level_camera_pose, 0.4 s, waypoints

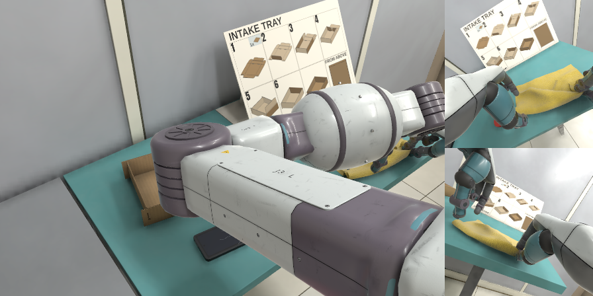R 481 684 798, -38 84 39, -43 -53 73, 0, tips 15 49 153, 26 63 155, 9 56 79. L 331 646 726, 8 100 5, 58 0 -81, 35, tips 21 -19 153, 21 -96 155, 9 -54 93. Base. Camera 710, 0 65 76, 100 1 0
R620671449462584539457447573000t500500500i500500500m500500500 L583661431508600505558500419035t500500500i500500500m500500500 B500500500

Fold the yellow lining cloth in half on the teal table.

R620671450462584539457447573000t507519494i503482493 L583668430509600505557499418035m499500500
